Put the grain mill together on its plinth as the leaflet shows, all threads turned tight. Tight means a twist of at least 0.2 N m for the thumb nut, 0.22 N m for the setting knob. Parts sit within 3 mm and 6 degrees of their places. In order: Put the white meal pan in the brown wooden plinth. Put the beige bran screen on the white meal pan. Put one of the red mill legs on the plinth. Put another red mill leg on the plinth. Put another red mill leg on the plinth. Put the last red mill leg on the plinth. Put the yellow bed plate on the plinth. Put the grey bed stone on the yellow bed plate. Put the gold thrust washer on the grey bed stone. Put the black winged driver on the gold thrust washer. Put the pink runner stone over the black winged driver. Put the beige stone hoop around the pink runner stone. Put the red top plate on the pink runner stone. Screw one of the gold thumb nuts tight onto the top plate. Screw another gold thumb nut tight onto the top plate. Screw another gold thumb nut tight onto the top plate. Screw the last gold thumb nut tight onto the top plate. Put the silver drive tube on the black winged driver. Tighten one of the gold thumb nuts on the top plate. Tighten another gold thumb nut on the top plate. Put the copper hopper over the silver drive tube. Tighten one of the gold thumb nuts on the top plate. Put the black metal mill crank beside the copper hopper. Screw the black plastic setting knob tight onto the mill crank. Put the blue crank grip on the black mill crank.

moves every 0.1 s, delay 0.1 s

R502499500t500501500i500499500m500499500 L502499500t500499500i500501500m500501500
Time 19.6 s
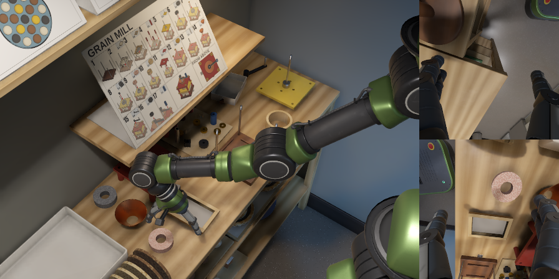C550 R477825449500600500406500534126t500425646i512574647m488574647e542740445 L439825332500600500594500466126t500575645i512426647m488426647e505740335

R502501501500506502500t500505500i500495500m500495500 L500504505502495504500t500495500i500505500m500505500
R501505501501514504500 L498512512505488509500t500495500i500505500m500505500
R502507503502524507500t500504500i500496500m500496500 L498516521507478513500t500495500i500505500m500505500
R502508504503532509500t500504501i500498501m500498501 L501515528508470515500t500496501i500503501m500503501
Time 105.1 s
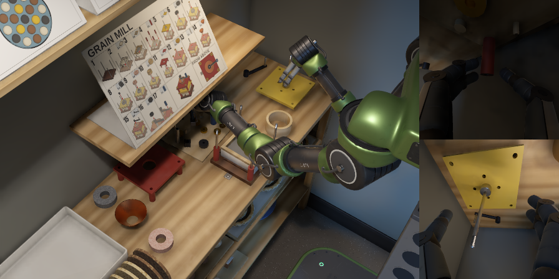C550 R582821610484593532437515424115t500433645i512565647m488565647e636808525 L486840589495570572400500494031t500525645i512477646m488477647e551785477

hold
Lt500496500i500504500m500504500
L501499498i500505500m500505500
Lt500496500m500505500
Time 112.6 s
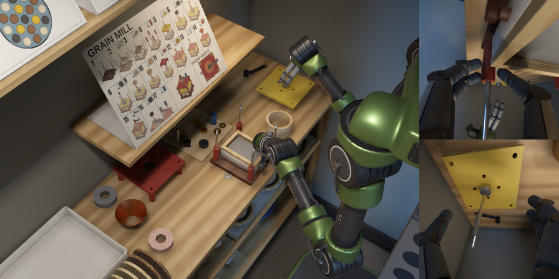C550 R582821610484593532437515424115t500433645i512565647m488565647e636808525 L558839536530573561411500545024t500522645i512480647m488480647e588809415

hold
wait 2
R494507502 L501487499
R488516504 L501474498t500505500i500496500m500496500
R482524507 L499465491500497501500t500513500i500487500m500487500
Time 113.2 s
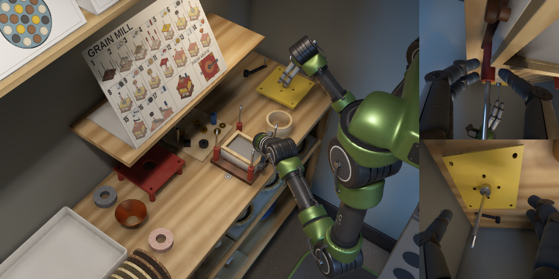C550 R581822611484593532437515424115t500433645i512565647m488565647e636808526 L558837536530573561411500545028t500523645i512478647m488478647e588809415

R481527507 L497464481500493501500t500521500i500480500m500479500
R484525506 L492462470499490502500t500518500i500482500m500482500
R489520503 L487459463499489502500m500488500
R495512501 L478457460498491501500
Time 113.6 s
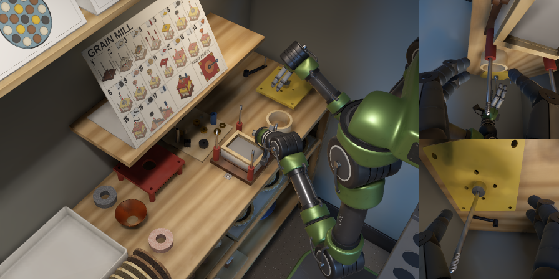C550 R575830613484594532437515424115t500433645i512565647m488565647e634807527 L557827532526574563408499539063t500541645i512461647m488461647e589809412

L471459459497493500500
L463463460496495499500
R500500500 L458469460496497499500
L453477461495497499500
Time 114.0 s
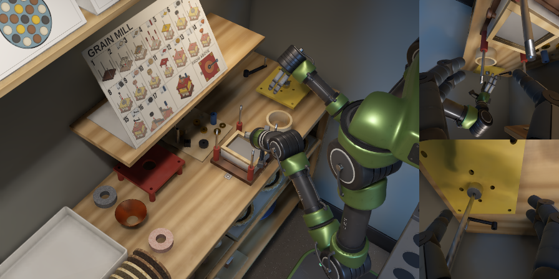C550 R574833613484593532437515424115t500433645i512565647m488565647e634807527 L546812517519576562405500530073t500545645i512456647m488456647e592809412

L449486462495496499500
L445496466495494499500
L443506471495493500500
L442515478495490501500
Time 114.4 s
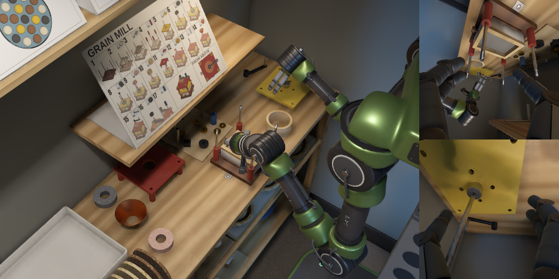C550 R574833614484593532437515424115t500433645i512565647m488565647e633807527 L528807504517579559403503525073t500546645i512456647m488456647e589810419

L442522483496489502500
L444526488496487503500
L448526491496488503500
L458523493496489503500
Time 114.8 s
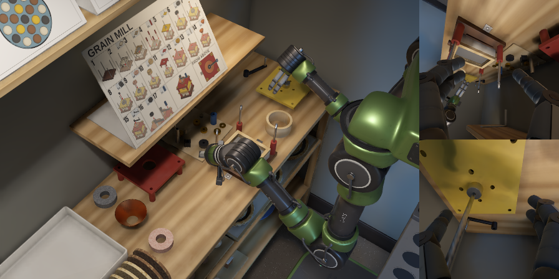C550 R574833614484593532437515424115t500433645i512565647m488565647e633807527 L511814499510581557401503514073t500546645i512456647m488456647e585810423

L468518495497492502500
L482511497499495502500
L491504498
hold
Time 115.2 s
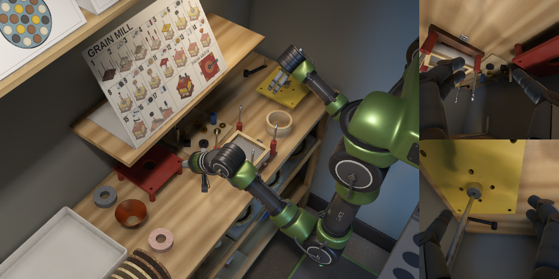C550 R574833613484593532437515424115t500433645i512565647m488565647e634807527 L498820498503583555400501504073t500546645i512456647m488456647e582810425

hold
hold
R500509499500499500500
R500519499
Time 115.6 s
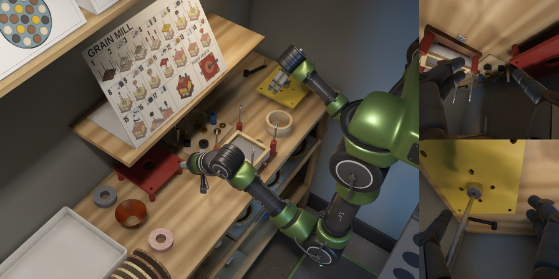C550 R574833613484593532437515424115t500433645i512565647m488565647e634807527 L498821497502583555400500503073t500546645i512456647m488456647e582810425

R500527498
R500529498
R500528499
R501525499t500505500i500496500m500496500
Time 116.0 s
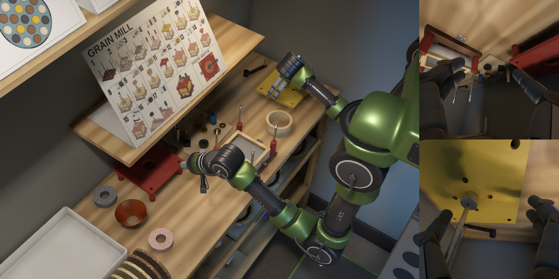C550 R573843613484593532437515423115t500433645i512565647m488565647e635808525 L498821497502583555400500503073t500546645i512456647m488456647e582810425

R501517500i500495500m500495500
Rt500505500m500495500
Rt500505500i500496500m500495500
R501500499t500505500i500495500m500495500
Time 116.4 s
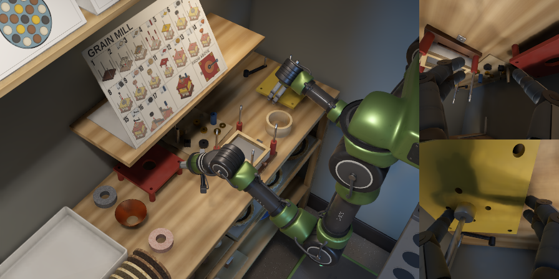C550 R573847613484593532437515423103t500440645i512560647m488560647e636808525 L498821497502583555400500503073t500546645i512456647m488456647e582810425

Rt500502500m500495500
Rt500499500i500495500m500495500
Rt500508501i500495501m500495501
Rt500524500i500485501m500485501
Rt500538497i500475500m500475500
Rt500540496i500470499m500470499
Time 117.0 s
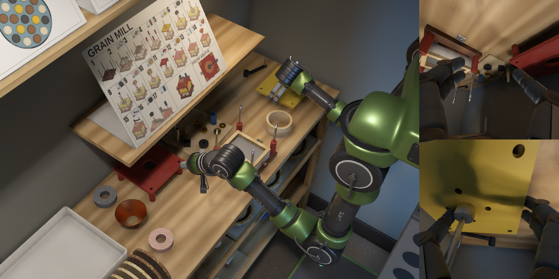C550 R573847613484593532437515423097t500442645i512556647m488556647e636808525 L498821497502583555400500503073t500546645i512456647m488456647e582810425

Rt500539495i500467498m500467498
hold
R500496499
R500492499 Lt500504500i500496500m500496500
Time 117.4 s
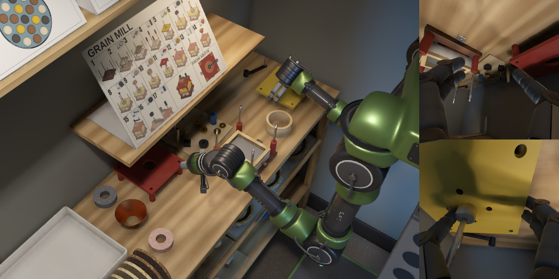C550 R573847613483593531437514423094t500445645i512557647m488557647e636808525 L498821497502583555400500503073t500546645i512456647m488456647e582810425

R499486497501498500500 Lt500509500i500491500m500491500
R499479494501496500500
R496470485501491500500
R494460475501486500500
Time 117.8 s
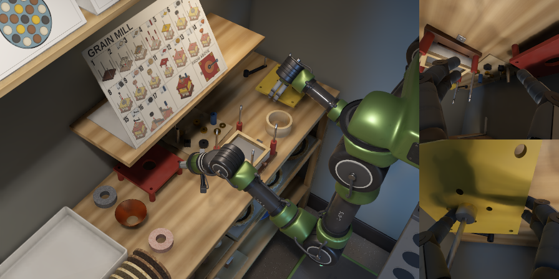C550 R573842612482593531441515421095t500445645i512557647m488557647e636808524 L498821498502583555400500503089t500554645i512448647m488447647e582810425

R491453465500480500500
R489450458500476500500
R486450453500473500500
R485452450500472501500
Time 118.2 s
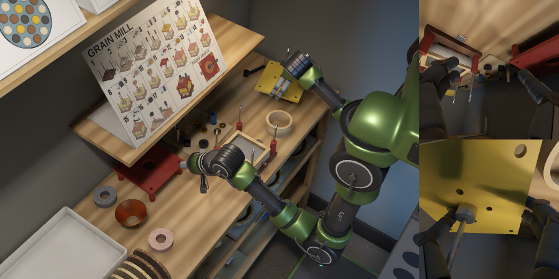C550 R569828601476593526459515410095t500445645i512557647m488557647e639809521 L498821497502583555400500503090t500554645i512447647m488447647e582810425

R484454449500471501500
R484456448500470501500
R483459446500469500500
R482462444500468500500
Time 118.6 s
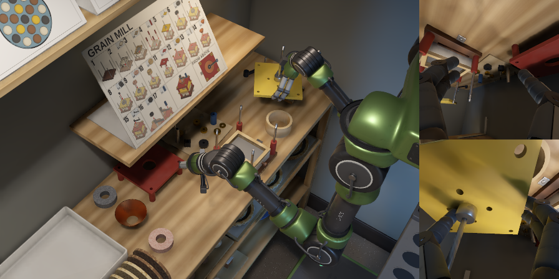C550 R564813584468593517491514401095t500445645i512557647m488557647e642809517 L498821497502583555400500503090t500554645i512447647m488447647e582810425

R480468442500468500500
R478473440500468501500
R476479438500468501500
R475484436500468500500
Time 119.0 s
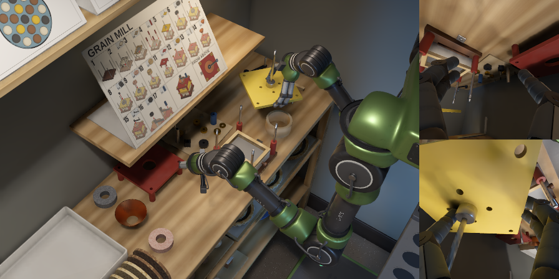C550 R557803564464593504527515405095t500445645i512557647m488557647e641809516 L498821497502583555400500503090t500554645i512447647m488447647e582810425

R474491436501468500500
R473496436500469500500
R474503438500470500500
R475510442500473500500
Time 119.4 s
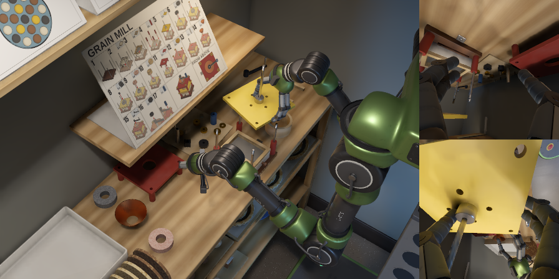C550 R548800543465593492559515421095t500445645i512557647m488557647e639809515 L498821497502583555400500503090t500554645i512447647m488447647e582810425

R482517456500479501500
R488520471499486501500
R495515485
R498508494
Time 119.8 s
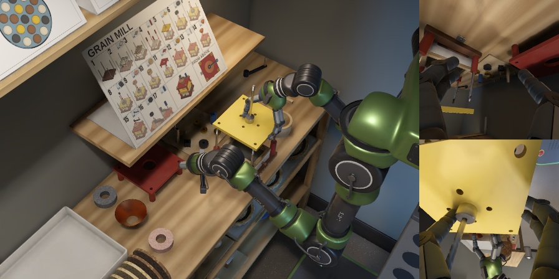C550 R542806529468593484576515437095t500445645i512557647m488557647e640809514 L498821497502583555400500503090t500554645i512447647m488447647e582810425

hold
hold
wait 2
R501499501
R499500502500501499500
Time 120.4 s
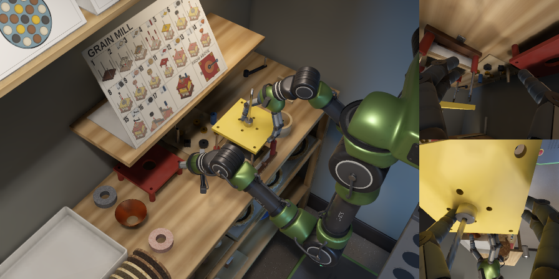C550 R541807528468593483576515437095t500445645i512557647m488557647e641809514 L498821497502583555400500503090t500554645i512447647m488447647e582810425

R498501503
R499503503
R500504502
R501505501
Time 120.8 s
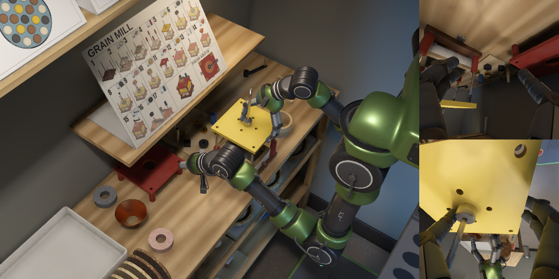C550 R541808529469594483576514437095t500445645i512557647m488557647e640809514 L498821497502583555400500503090t500554645i512447647m488447647e582810425

R501505500
R501506500
hold
hold
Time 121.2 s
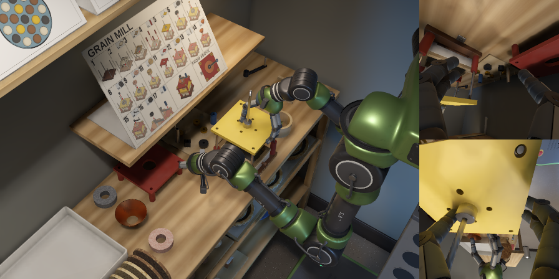C550 R541810529469594483576514437095t500445645i512557647m488557646e641809514 L498821497502583555400500503090t500554645i512447647m488447647e582810425

hold
R501498499501500500500
hold
hold
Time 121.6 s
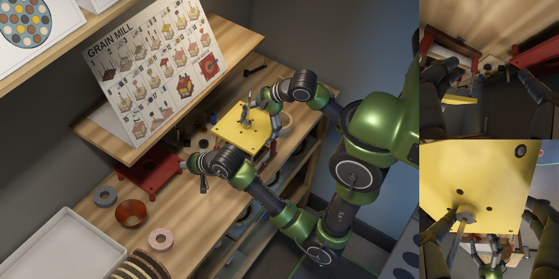C550 R541811529469594483576514437095t500445645i512557647m488557646e642809514 L498821497502583555400500503090t500554645i512447647m488447647e582810425

hold
R502500499
R502502499
R502504499
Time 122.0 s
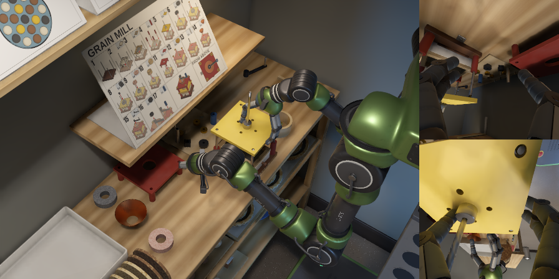C550 R541811529470594484576514437095t500445645i512557647m488557646e642809514 L498821497502583555400500503090t500554645i512447647m488447647e582810425

R501505499
R501505499
R501506499
R501506500
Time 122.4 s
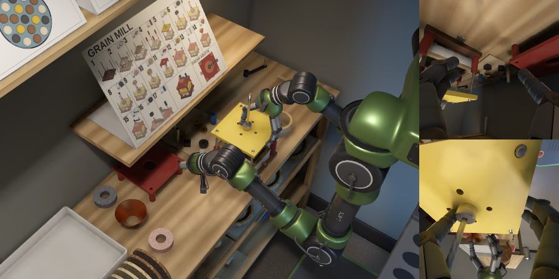C550 R541813528470594484576514437095t500445645i512557647m488557646e643809513 L498821497502583555400500503090t500554645i512447647m488447647e582810425

R501504500
hold
hold
hold
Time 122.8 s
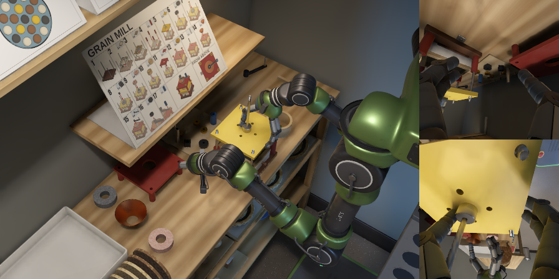C550 R541815529470594484576514437095t500445645i512557647m488557646e644810513 L498821497502583555400500503090t500554645i512447647m488447647e582810425

R501511499
R501523499
R502534500
R501535500
R502532500
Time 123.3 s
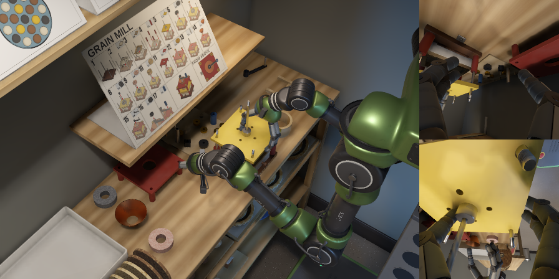C550 R541821528470594484576514437095t500445645i512557647m488557646e647810513 L498821497502583555400500503090t500554645i512447647m488447647e582810425

R501525500
R501515500
hold
hold
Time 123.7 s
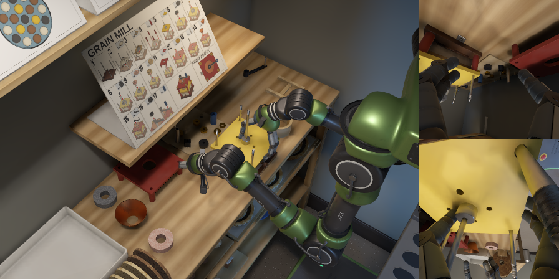C550 R541831529470594484576514437095t500445645i512557647m488557646e651810512 L498821497502583555400500503090t500554645i512447647m488447647e582810425

hold
R501500499t500530498i500475500m500474500 L485501496501497500500
Rt500510501i500492501m500491501 L469503493503495500500
Rt500499500i500501500m500501500 L451504489506493501500
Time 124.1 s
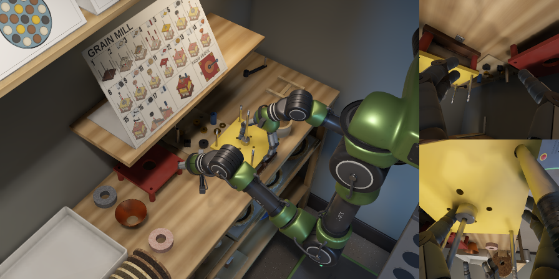C550 R541831529470594484576514437095t500445645i512557647m488557646e651810512 L495821497501583556400500502090t500554645i512447647m488447647e581810425

Rt500498500i500502500m500502500 L441505487507492501500
R501500500t500497500i500503500m500503500 L436505485507491501500
R501498500t500496500i500504500m500504500 L434506484507490502500
R501485500t500492500i500506500m500506500 L434506484507490502500
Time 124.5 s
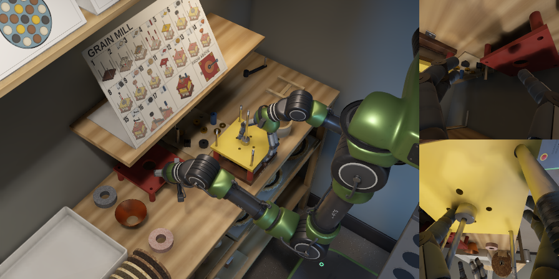C550 R541832528469594484576514437101t500442645i512560647m488560646e652810512 L476823493496578562400500493090t500554645i512447647m488447647e572809428

R502471500500501500500t500494500i500503500m500503500 L435506485506490502500
R507462505501503499500m500501500 L435507485506490502500
R515464511502507498500i500499500m500499500 L435508486505489502500
R528472522503513495500 L435511487503489503500
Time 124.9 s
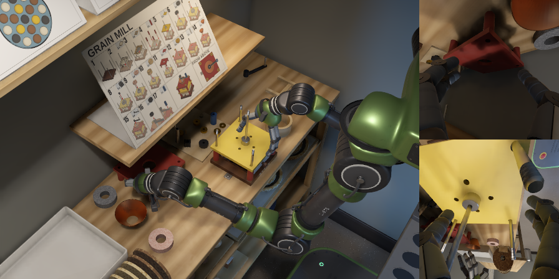C550 R542823529469594485575514435111t500436645i512564647m488564647e649810512 L453825488487573567402499482090t500554645i512447647m488447647e560806431

R539480531503518493500 L436514490501488502500
R548489537504522491500 L438521495498488502500
R552497539504524489500 L442527500494488500500
R553503539503525487500 L451532507485490495500
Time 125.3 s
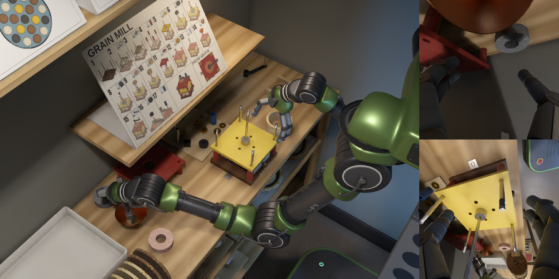C550 R554816540475597494561512422110t500436645i512563647m488563647e650810512 L431831485477572565405498469090t500554645i512447647m488447647e546801433

R553506539501525486500 L462533514478492491500
R551508538500524485500 L477527517476494489500
R549509536499523486500 L490519516479496490500
R541508529499520488500 L498509510486497494500
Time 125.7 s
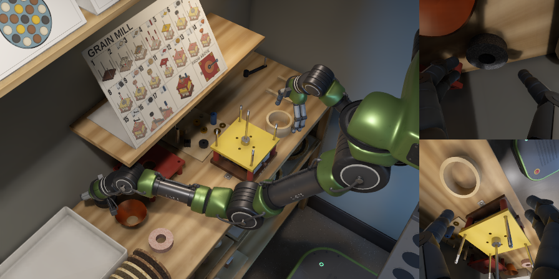C550 R571818553489599501538505408110t500436645i512563647m488563647e653810511 L418843488481587546408500461090t500554645i512447647m488447647e529790441

R532506521499515491500 L501503505492499497500
R520503512500509494500
L501498500499500500500
hold
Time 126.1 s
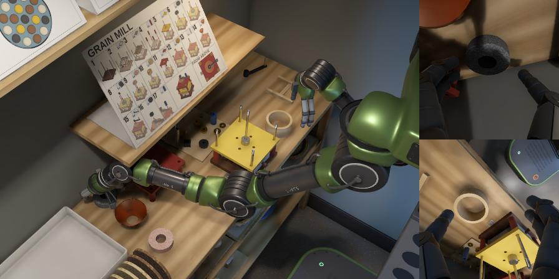C550 R581820560499600500523501403110t500436645i512563647m488563647e653810511 L418844490484591537408500460090t500554645i512447647m488447647e524784446

L501499500
R501500500
hold
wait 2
L502498500
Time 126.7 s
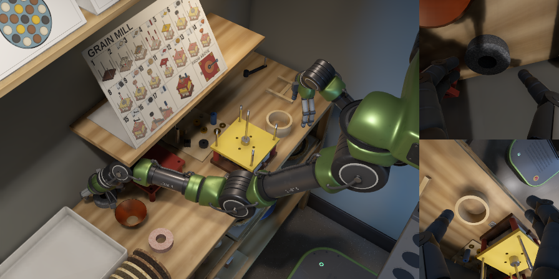C550 R582820560500600501522501403110t500436645i512563647m488563647e653810511 L418844490483591537408500460090t500554645i512447647m488447647e524784446

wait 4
Rt500499501i500502500m500501500
Rt500495501i500505500m500505500
Rt500492500i500509500m500509500
Rt500491500i500509500m500509500
hold
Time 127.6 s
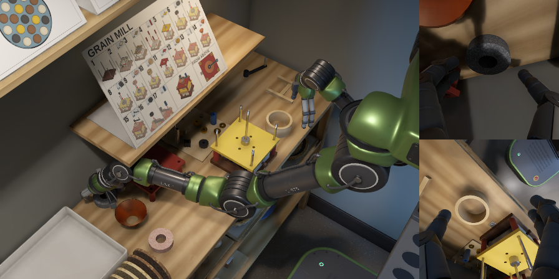C550 R582820560500600501522501403124t500429645i512570647m488570646e653810511 L418844490484591537408500460090t500554645i512447647m488447647e524784446

hold
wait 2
L501506500
L502513500500501500500
L502518501
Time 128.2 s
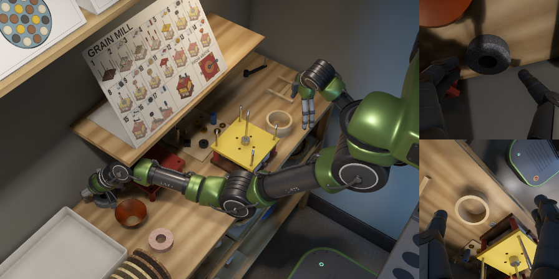C550 R582820560500600501522501403126t500425646i512574647m488574646e653810511 L418845490483591537408500460090t500554645i512447647m488447647e524784446

L501516500t500495500i500504500m500503500
L501511500m500504500
Lt500495500i500504500m500504500
Lt500495500i500505500m500504500
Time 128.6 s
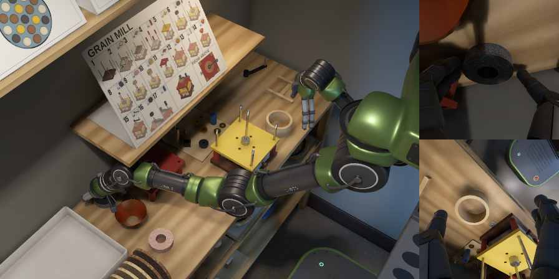C550 R582821560500600501522501403126t500425646i512574647m488574646e653810511 L418850490484591537408500461085t500551645i512450647m488449647e523783446

Lt500495500m500504500
Lt500495500i500505500m500505500
Lt500495500i500505500m500505500
Lt500495500i500505500m500505500
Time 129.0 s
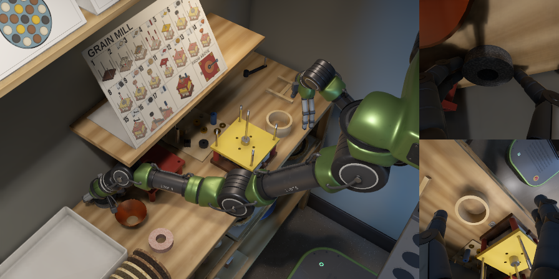C550 R582820560500600501522501403126t500425646i512574647m488574646e653810511 L418851490484591537408500461075t500545645i512454647m488453647e523783446

Lt500495500i500505500m500505500
Li500503500m500503500
Lt500486498i500511499m500510499
Lt500477496i500518498m500517498
Lt500475495i500520498m500520498
Lt500474494i500522497m500522497
Lt500475495
L501496500
Rt500504500i500495500m500495500 L501492499501500501500
